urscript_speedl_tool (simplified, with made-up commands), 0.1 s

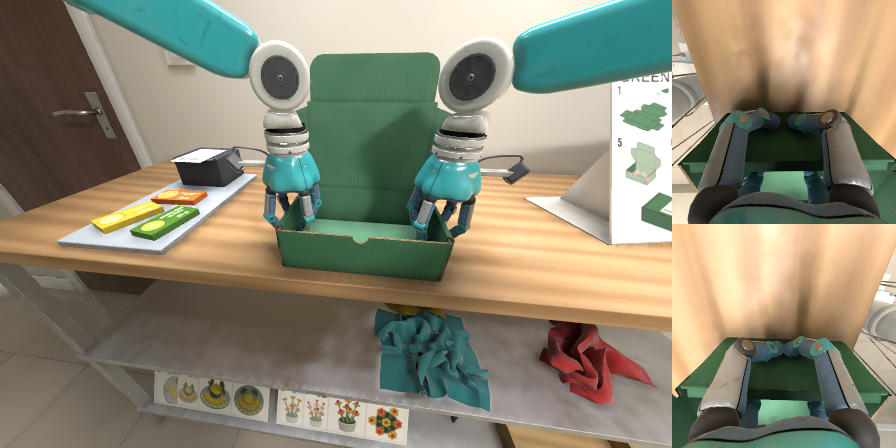R 157 207 303, -1 100 0, -77 0 -63, 13, tips 0 -9 120, 9 0 119, 0 17 120, -16 0 120. L -68 207 329, 0 100 1, -61 -1 80, 13, tips 0 15 120, 15 0 119, 0 -11 119, -11 0 119. Base. Head 12 32. Camera 239, 0 53 85, 100 0 0

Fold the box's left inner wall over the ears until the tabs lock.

right: speedl(in_tool([0.000, 0.000, 0.000, 0.00, 0.00, 0.00]), a=5)
right: rq_move(255)
right: set_thumb([0.000, 0.000, 0.010])
right: set_index([0.000, 0.000, 0.010])
right: set_middle([0.010, 0.000, 0.000])
right: set_ring([0.000, 0.000, 0.000])
left: speedl(in_tool([0.000, 0.000, 0.000, 0.00, 0.00, 0.00]), a=5)
left: rq_move(235)
left: set_thumb([0.000, 0.020, 0.003])
left: set_index([0.030, 0.000, 0.010])
left: set_middle([0.000, -0.040, 0.020])
left: set_ring([-0.040, 0.000, 0.010])
set_base([0.000, 0.000, 0.00])
set_head([0.00, 0.00])
